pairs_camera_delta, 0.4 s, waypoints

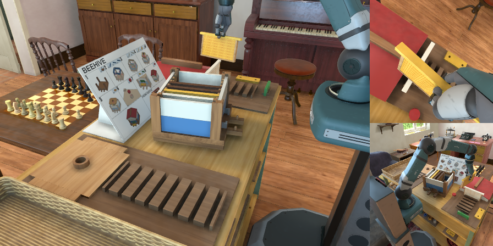R 135 -360 1212, -35 94 1, 46 17 87, 0, tips 24 76 98, 22 117 119, 5 40 64. Base. Camera 611, 0 -85 -53

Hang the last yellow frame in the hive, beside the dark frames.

position x=+9 y=+4 z=-15 rotation rx=+0.0 ry=-15.3 rz=-9.6 thumb thumb_x=+0 thumb_y=+5 thumb_z=-6 index index_x=+0 index_y=-4 index_z=+2 middle middle_x=+0 middle_y=+0 middle_z=-1 | base forward=+0 left=+0 turn_left=+0.0
